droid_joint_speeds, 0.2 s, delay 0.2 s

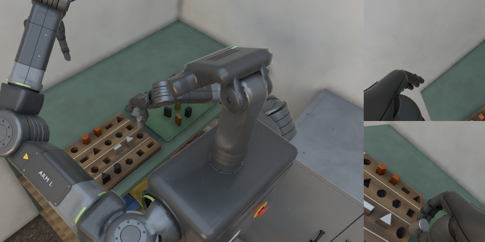R joints 47 40 -59 119 29 -87 59, 448 -134 115, 0 0 -100, 100 7 0, 16, tips 15 31 124, 24 61 125, 6 62 125, -10 43 56, -22 42 51. L joints 97 10 -52 73 50 -107 46, 565 50 454, 0 0 -100, -100 0 0, 96, tips 15 12 123, 21 -106 124, 4 -106 125, -13 -107 122, -28 -104 102. Torso joints 370. Base. Camera -172 323 992, 44 -49 -75, -69 -72 7

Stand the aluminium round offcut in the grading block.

[-0.01, -0.01, -0.01, 0.00, -0.01, 0.00, 0.01, 0.99, -0.005, 0.000, 0.000, 0.000, 0.000, 0.000, 0.000, 0.000, 0.000, 0.000, 0.000, 0.000, 0.000, 0.000, 0.000, 0.00, 0.00, 0.00, 0.01, 0.00, 0.00, 0.00, 0.00, 0.000, 0.000, 0.000, 0.000, 0.000, 0.000, 0.000, 0.000, 0.000, 0.000, 0.000, 0.000, 0.000, 0.000, 0.000, 0.001, 0.000, 0.000, 0.00]
